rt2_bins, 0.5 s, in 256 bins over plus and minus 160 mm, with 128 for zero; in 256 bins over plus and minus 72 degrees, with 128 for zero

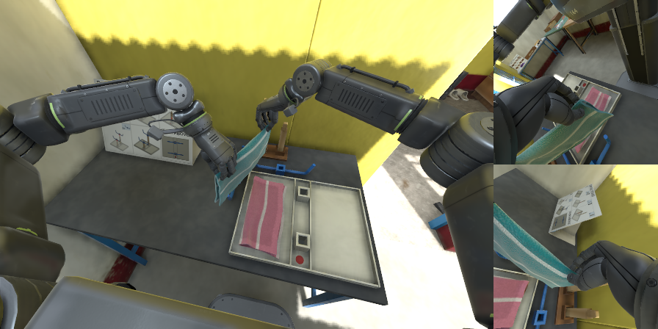R 590 40 246, 0 0 -100, 42 91 0, 4, tips 14 34 103, 17 49 105, 3 50 105, -11 45 102, -23 46 92. L 392 132 246, 0 0 -100, 42 91 0, 3, tips 14 -34 103, 17 -50 105, 3 -49 105, -10 -44 102, -24 -45 92. Base. Camera 131 14 614, 63 12 -77, 19 -98 0

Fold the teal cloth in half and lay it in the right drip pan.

0 128 127 128 128 128 128 255 128 129 128 128 128 128 128 127 128 128 128 128 128 128 128 128 127 128 128 128 128 255 128 128 128 128 128 128 128 128 128 128 128 128 128 128 128 125 112 116
